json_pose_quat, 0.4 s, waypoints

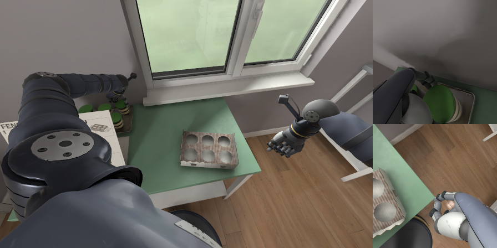R 501 -61 937, -55 32 -77, 66 -39 -64, 0, tips 33 78 95, 29 109 121, 5 40 64, -10 37 59, -22 38 54. L 403 742 831, 0 0 -100, 10 -100 0, 77, tips 16 -1 124, 23 -93 127, 6 -93 125, -10 -40 66, -22 -39 60. Head 36 52. Camera 112 44 1436, 50 36 -79, 58 -81 0
{"right": {"position": [0.501, -0.061, 0.937], "rotation": [0.296, -0.816, -0.466, 0.171], "gripper": 0.000, "thumb": [0.033, 0.078, 0.095], "index": [0.029, 0.109, 0.121], "middle": [0.005, 0.040, 0.064], "ring": [-0.010, 0.037, 0.059], "little": [-0.022, 0.038, 0.054]}, "left": {"position": [0.403, 0.742, 0.831], "rotation": [0.000, -0.999, -0.049, 0.002], "gripper": 0.077, "thumb": [0.016, -0.001, 0.124], "index": [0.023, -0.093, 0.127], "middle": [0.006, -0.093, 0.125], "ring": [-0.010, -0.040, 0.066], "little": [-0.022, -0.039, 0.060]}, "head": [0.621, 0.902]}

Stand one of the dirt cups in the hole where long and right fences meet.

{"right": {"index": [0.029, 0.109, 0.122], "little": [-0.022, 0.037, 0.055]}, "left": {"position": [0.403, 0.742, 0.821], "rotation": [0.001, -0.999, -0.049, 0.001], "gripper": 0.053, "thumb": [0.014, -0.004, 0.124], "index": [0.023, -0.080, 0.126], "middle": [0.006, -0.089, 0.125], "little": [-0.021, -0.038, 0.059]}, "head": [0.619, 0.902]}
